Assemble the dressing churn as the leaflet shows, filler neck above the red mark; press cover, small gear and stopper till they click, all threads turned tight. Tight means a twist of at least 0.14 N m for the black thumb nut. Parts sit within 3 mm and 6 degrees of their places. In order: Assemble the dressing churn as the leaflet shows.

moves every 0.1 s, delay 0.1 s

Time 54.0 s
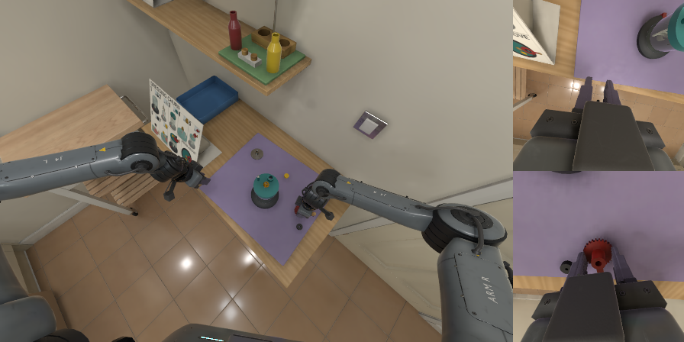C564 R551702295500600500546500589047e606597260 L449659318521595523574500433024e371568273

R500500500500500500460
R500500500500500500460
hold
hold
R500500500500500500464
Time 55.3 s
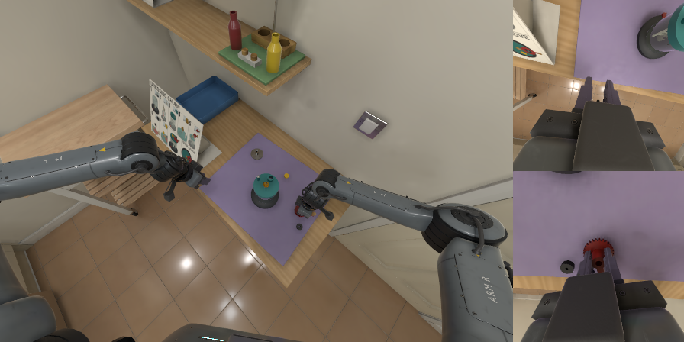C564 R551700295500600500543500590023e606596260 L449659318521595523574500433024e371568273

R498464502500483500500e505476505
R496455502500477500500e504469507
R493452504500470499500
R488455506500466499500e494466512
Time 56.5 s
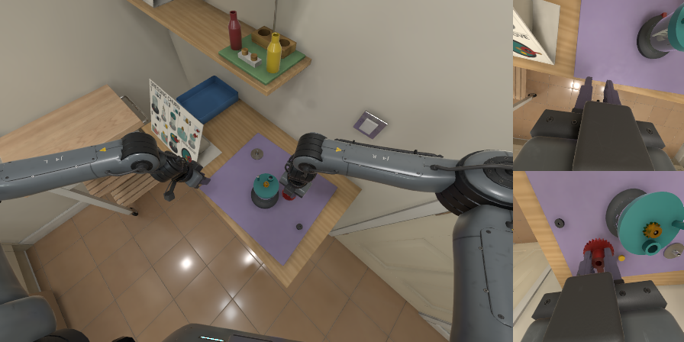C564 R530663306500600500415500552023e589564275 L449659318521595523574500433024e371568273

R476485512500464501500e476482507
R476485512500464501500
R476485512500463500500
R476484513500463500500
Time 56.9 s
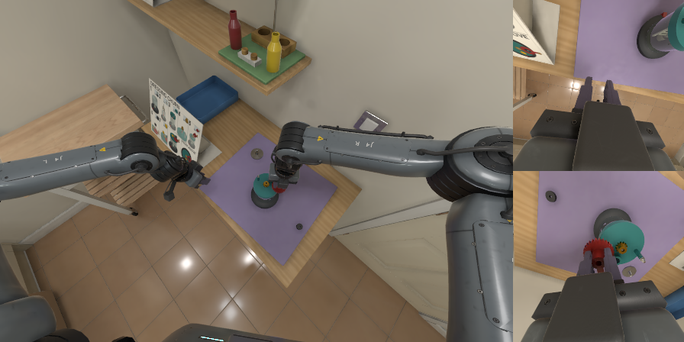C564 R521657311500600500400500506023e581558278 L449659318521595523574500433024e371568273

R476484512500463500500
R476484512500463500500
R475485512500463500500
R476487512501465500500
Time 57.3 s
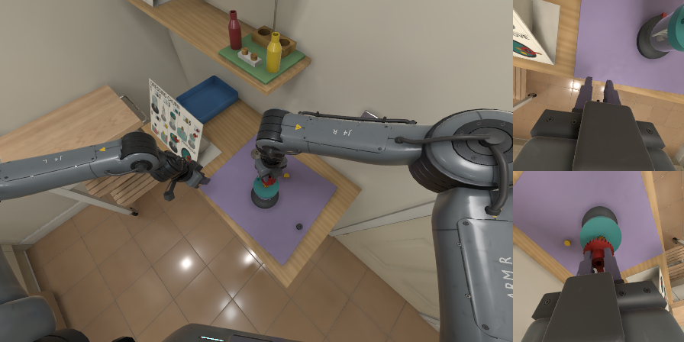C564 R508650317500600500416500445023e565550280 L449659318521595523574500433024e371568273

R480495511501469500500
R484505509500475500500
R491512504500485500500
R497514501
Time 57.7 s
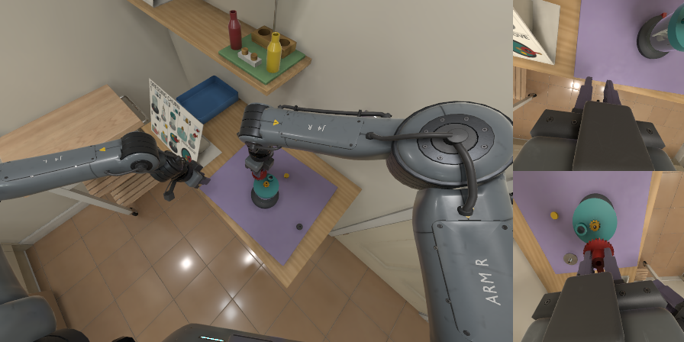C564 R502651321500600500442500418023e556549280 L448659318521595523574500433024e371568273

R500510500
hold
hold
hold
hold
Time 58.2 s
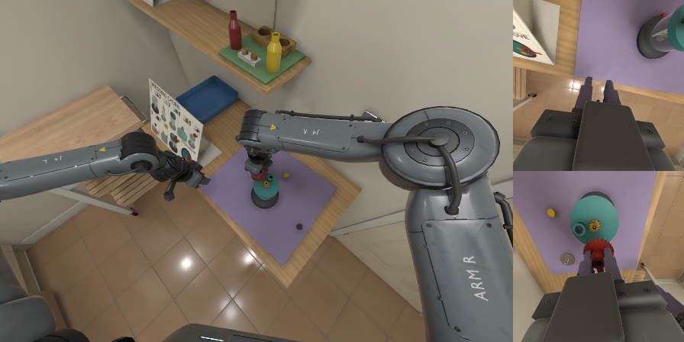C564 R501653321500600500442500418023e555551281 L449659318521595523574500433024e371568273

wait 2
R500501500
R501503501
R501504501
R500505500
R500505500
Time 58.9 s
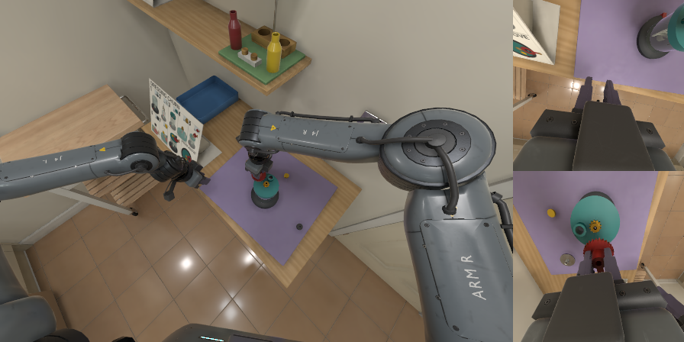C564 R502655321500600500442500418023e555552281 L449659318521595523574500433024e371568273

R500505500
R500505500
R500505500
R500505500
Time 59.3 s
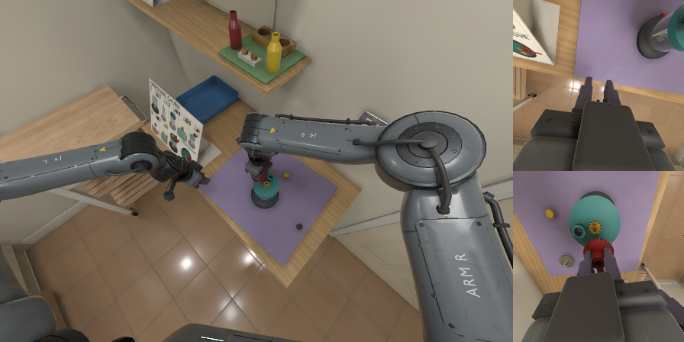C564 R502657321500600500442500418023e555553281 L449659318521595523574500433024e371568273

R500505500
R500505500
R501505500
R501505500
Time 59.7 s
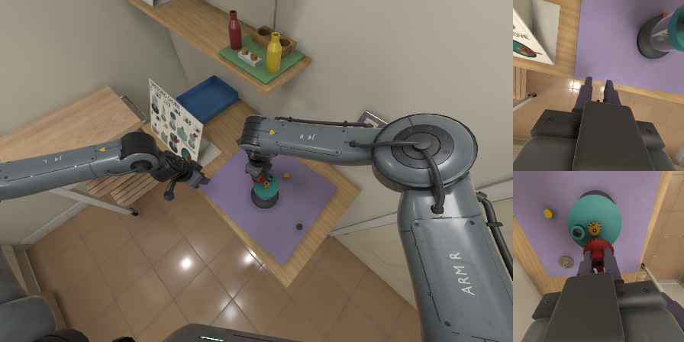C564 R502659321500600500442500418023e555555281 L449659318521595523574500433024e371568273

R501505500
R501505500
R501505500
R501505500
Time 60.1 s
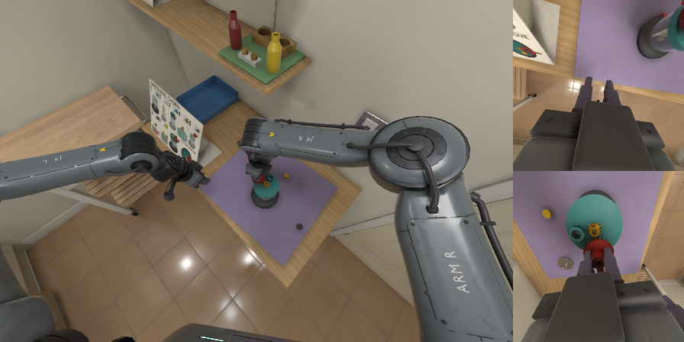C564 R502662321500600500442500418023e555556282 L449659318521595523574500433024e371568273

R501505499
R501505499
R501506500
R501506500
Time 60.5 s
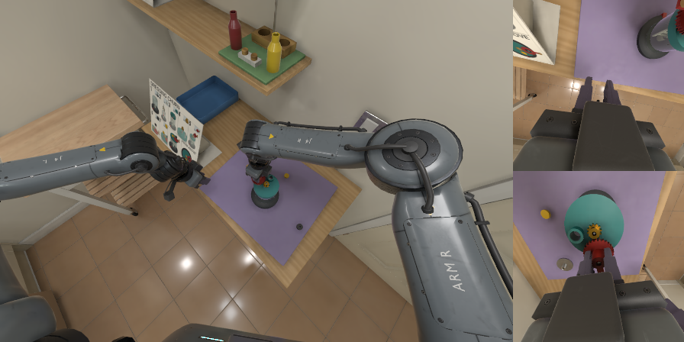C564 R502664321500600500442500418023e554558282 L449659318521595523574500433024e371568273

R501505500
R501505500
R501505500
R501504500
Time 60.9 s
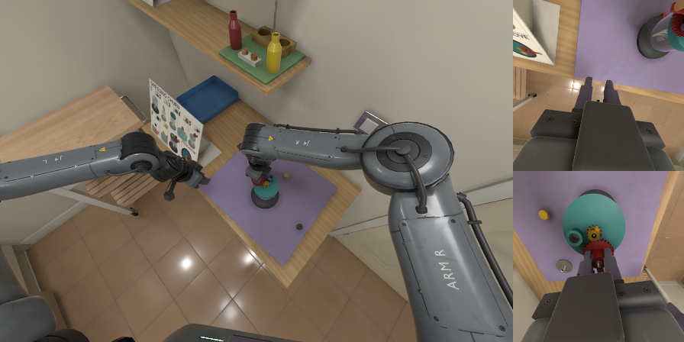C564 R502666321500600500442500418023e554559282 L449659318521595523574500433024e371568273

hold
hold
R500500500
hold
hold
hold
R500500500500500500510
R500500500500500500507
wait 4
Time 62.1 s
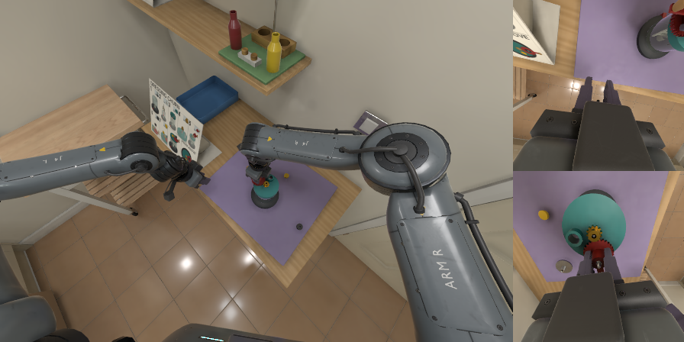C564 R502667321500600500442500418023e553560282 L449659318521595523574500433024e371568273

hold
hold
R500497500
R501489499500499500500
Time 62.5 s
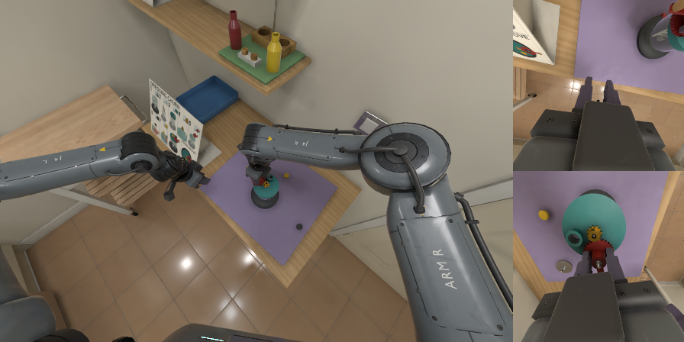C564 R502666321500600500442500418030e553560282 L449659318521595523574500433024e371568273

R505481496
R513476490500498500503
R521481481500497500506
R530498472500497500500
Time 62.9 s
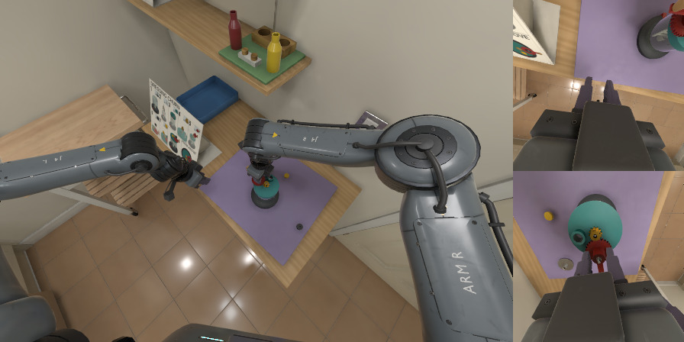C564 R504659319500600500444500417030e558554281 L449659318521595523574500433024e371568273

R537514465499497500509
R539520463499496500500
R538521465500495500503
R537521465500496500500
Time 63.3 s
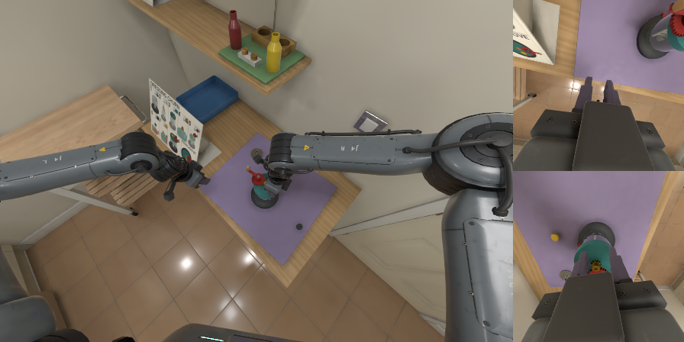C564 R521663303500600500449500414042e580553277 L449659318521595523574500433024e371568273

R537521464499496500503
R538521464499496500500e541517486
R537523466500496500503e543526483
R534527469500496500500e540533481
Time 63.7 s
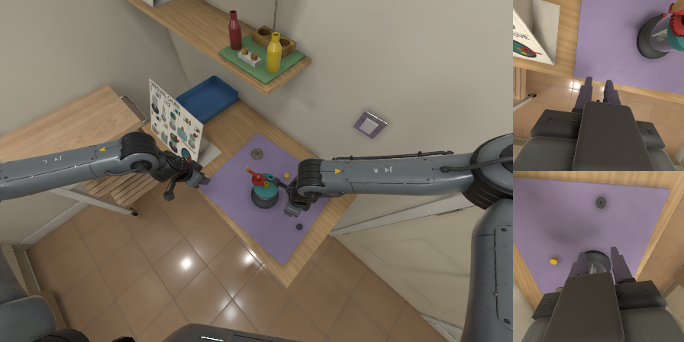C564 R537673287500600500455500411048e597561271 L449659318521595523574500433024e371568273

R528532474500497500500e531533484
R518535484e519532488
R509533492500499500500e509532492
R502525497e501524497
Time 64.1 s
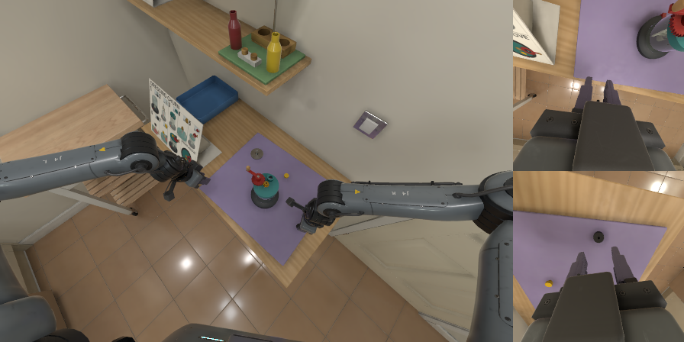C564 R547685278500600500458500409048e606572266 L449659318521595523574500433024e371568273

R500515500e498513500
R500506501
hold
hold
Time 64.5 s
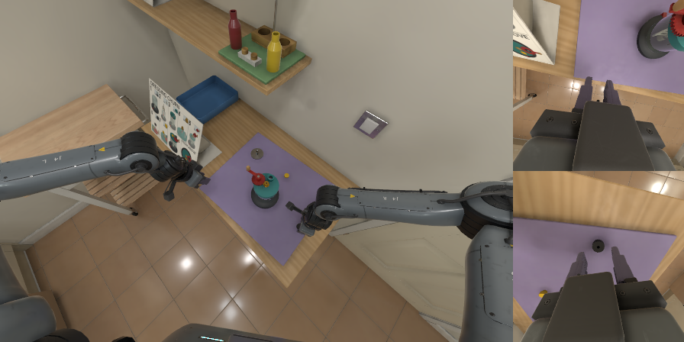C564 R548692277500600500459500409048e606578265 L449659318521595523574500433024e371568273

hold
hold
R499507501
R498514501
R498520500
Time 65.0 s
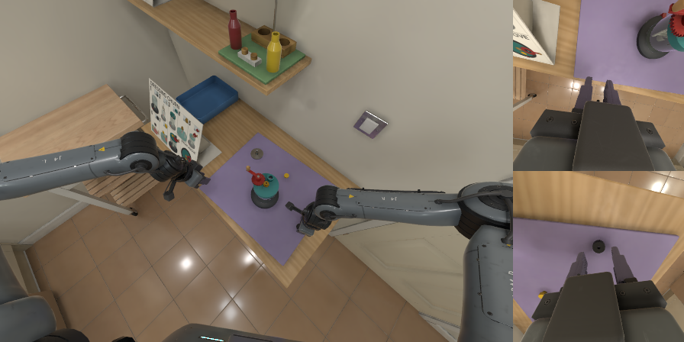C564 R547695277500600500458500409048e605580266 L449659318521595523574500433024e371568273

R500521500
R501518500
R501512500e500511497
R501506500500500500500e501508497
